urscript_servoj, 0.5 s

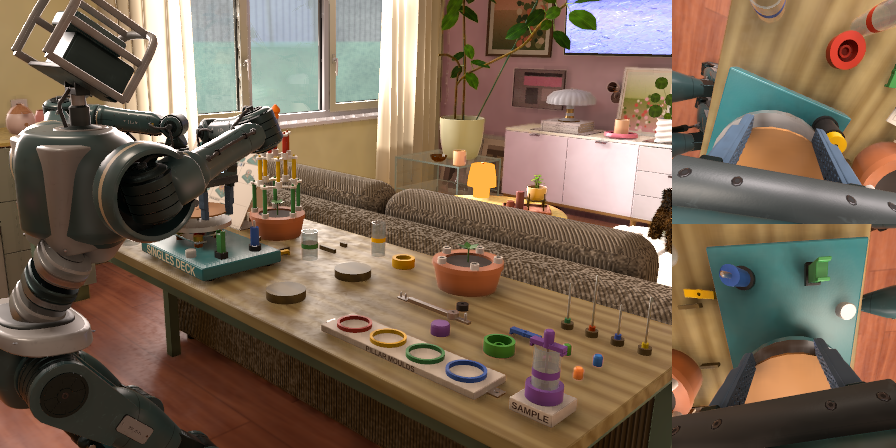R joints 106 -9 -102 73 -70 83 161, 416 125 131, -1 -2 -100, -99 -14 1, 70. L joints 119 63 -116 116 -79 85 148, 400 285 132, 1 1 -100, 99 14 1, 71. Torso joints 279. Base. Camera -528 -1317 562, 66 70 -26, 73 -69 0
servoj([1.8553, -0.1605, -1.7731, 1.2700, -1.2215, 1.4456, 2.8097]) # right
rq_move(92) # right
servoj([2.0807, 1.1020, -2.0235, 2.0317, -1.3804, 1.4883, 2.5860]) # left
rq_move(90) # left
set_torso([0.279])
set_base([0.000, 0.000, 0.0000])

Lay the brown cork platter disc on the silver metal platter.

servoj([1.8345, -0.1616, -1.7871, 1.2770, -1.2395, 1.4064, 2.8283]) # right
rq_move(94) # right
servoj([2.0486, 1.1016, -2.0303, 2.0402, -1.3944, 1.4509, 2.5761]) # left
rq_move(92) # left
set_base([0.000, 0.000, -0.0001])
